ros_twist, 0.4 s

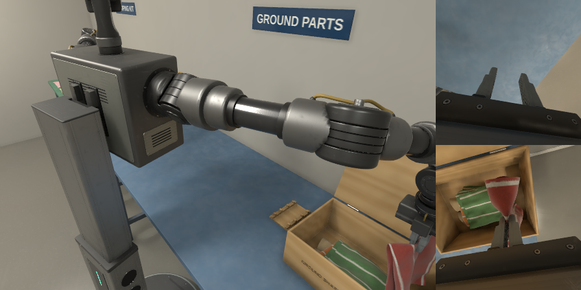R 276 -814 261, 10 -7 -99, -24 -97 4, 4. L 410 380 238, 0 0 -100, -100 0 0, 42. Base. Camera -370 -711 803, 68 54 -49, 62 -79 -1

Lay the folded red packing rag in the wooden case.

right_twist: {linear: {x: 0.011, y: 0.047, z: -0.047}, angular: {x: -0.02, y: 0.02, z: 0.00}}
right_gripper: {position: 0.006}
left_twist: {linear: {x: 0.000, y: 0.000, z: 0.000}, angular: {x: 0.00, y: 0.00, z: 0.00}}
left_gripper: {position: 0.042}
cmd_vel: {linear: {x: 0.000, y: 0.000}, angular: {z: 0.000}}
